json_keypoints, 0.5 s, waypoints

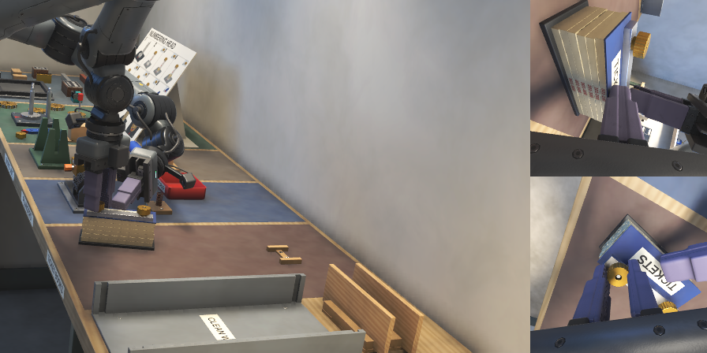R 349 -119 81, 0 0 -100, 80 60 0, 24. L 401 -85 68, -59 -74 -33, -21 -26 94, 0. Base. Camera -3 -1485 577, 43 86 -28, 90 -40 15
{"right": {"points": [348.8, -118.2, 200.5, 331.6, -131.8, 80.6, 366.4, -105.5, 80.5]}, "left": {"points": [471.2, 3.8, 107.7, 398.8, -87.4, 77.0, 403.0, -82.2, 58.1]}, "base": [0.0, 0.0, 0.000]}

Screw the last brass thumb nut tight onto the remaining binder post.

{"right": {"points": [349.1, -117.2, 200.4, 339.7, -113.2, 80.5, 357.7, -122.0, 80.4]}, "left": {"points": [470.1, 4.3, 105.5, 397.9, -86.8, 73.9, 402.1, -81.3, 55.1]}, "base": [0.1, 0.0, 0.000]}
